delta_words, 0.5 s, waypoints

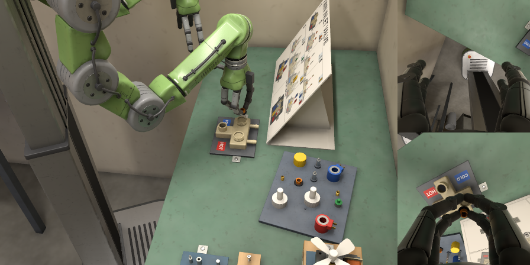R 42 816 956, 0 100 0, 58 0 81, 0, tips 18 -6 146, 18 7 146, -18 14 147, -18 -14 147. L -90 718 1208, 0 100 0, 25 0 -97, 126, tips 18 74 147, 18 -74 147, -18 -74 147, -18 74 147. Base. Camera 908, -6 69 72, 100 9 0

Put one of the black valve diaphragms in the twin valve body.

R left 2 down 10 away 4 tipaway 0t500502499i500497499m500494498r500506498 L right 0 tipaway 0
